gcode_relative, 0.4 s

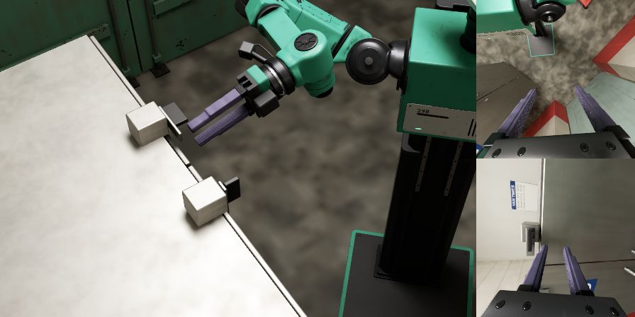R 422 -449 1424, 69 -69 -23, -16 16 -97, 32. L 297 197 1423, 0 0 -100, 0 100 0, 80. Camera 1186 -163 2369, -60 -17 -78, -22 97 -5

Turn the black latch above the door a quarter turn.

T1 G91 G1 X-11.7 Y-14.8 Z43.9 A-7.9 B-7.7 C0.8 S29.2
T2 G91 G1 X-1.2 Y0.7 Z0.1
